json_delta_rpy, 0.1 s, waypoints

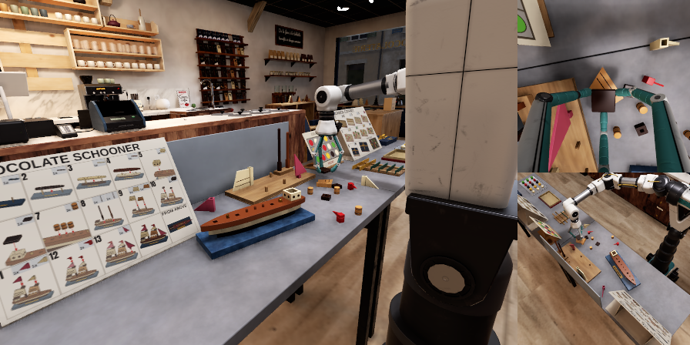R 506 -584 67, 1 -1 -100, -76 65 -1, 50, tips 0 -33 199, 27 16 199, -26 15 199. Base. Camera -15 354 386, 66 -69 -30, -73 -68 -3

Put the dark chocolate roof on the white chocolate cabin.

{"arm": {"position": {"x": -24.8, "y": 113.9, "z": 30.0}, "rotation": {"roll": 0.5, "pitch": 0.6, "yaw": 29.1}, "grip": 0.20, "thumb": {"thumb_x": 0.0, "thumb_y": 9.8, "thumb_z": -1.7}, "index": {"index_x": -13.5, "index_y": -8.6, "index_z": -3.6}, "middle": {"middle_x": 12.1, "middle_y": -7.0, "middle_z": -3.1}}, "base": {"forward": 0.2, "left": -0.8, "turn_left": 0.0}}
